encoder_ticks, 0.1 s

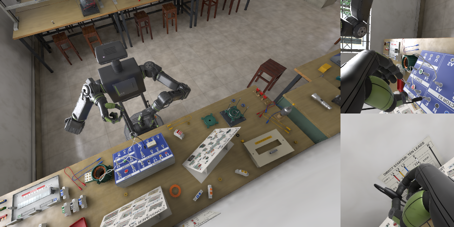R joints 97 29 -41 108 47 -89 125, 517 -57 1403, 55 80 -24, 83 -56 0, 0, tips 18 36 106, 19 56 107, 6 45 63, -10 43 56, -22 42 51. L joints 79 30 -46 98 104 -83 -70, 468 30 1148, 47 -35 -81, 59 81 -1, 25, tips 15 -27 124, 21 -67 126, 4 -67 126, -13 -67 121, -27 -69 109. Torso joints 413. Base. Camera 944 10 2018, -48 19 -86, 43 90 -4
3154,2375,1579,3281,2578,1035,3468,0,18,36,106,19,56,107,6,45,63,-10,43,56,-22,42,51,2946,2390,1529,3162,3234,1107,1250,25,15,-27,124,21,-67,126,4,-67,126,-13,-67,121,-27,-69,109,413,0,0,2048

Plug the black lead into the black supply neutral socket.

3153,2376,1579,3282,2579,1036,3467,0,19,46,101,21,47,102,6,44,64,-10,43,56,-21,42,51,2947,2389,1528,3161,3233,1107,1250,25,15,-26,124,21,-68,126,4,-67,126,-13,-67,121,-27,-69,109,413,1,34,2048
